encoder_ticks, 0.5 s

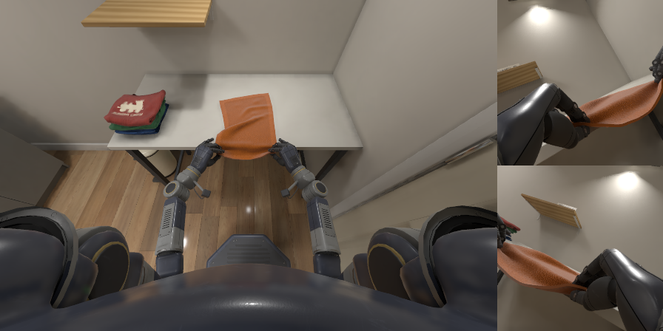R joints 3 -9 3 87 110 -39 -104, 502 -99 6, 66 50 -55, 55 17 82, 0, tips 15 36 126, 20 51 126, 2 51 127, -12 46 122, -27 86 110. L joints 7 -9 3 87 108 -43 -102, 501 116 7, 66 -51 -55, -54 18 -82, 0, tips 15 -36 124, 22 -47 125, 7 -48 126, -12 -47 122, -28 -88 109. Torso joints 520. Base. Head 0 60. Camera 98 0 585, 50 0 -87, 0 -100 0
2085,1945,2077,3041,3304,1603,868,0,15,36,126,20,51,126,2,51,127,-12,46,122,-27,86,110,2124,1950,2087,3038,3276,1553,892,0,15,-36,124,22,-47,125,7,-48,126,-12,-47,122,-28,-88,109,520,0,0,2048,2047,2730

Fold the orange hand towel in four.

2082,1922,2083,3085,3278,1611,904,0,18,69,111,19,32,117,5,40,121,-12,46,122,-28,89,109,2122,1926,2092,3084,3250,1564,931,0,18,-64,112,19,-33,117,5,-39,121,-12,-47,121,-28,-86,109,520,0,0,2048,2046,2728
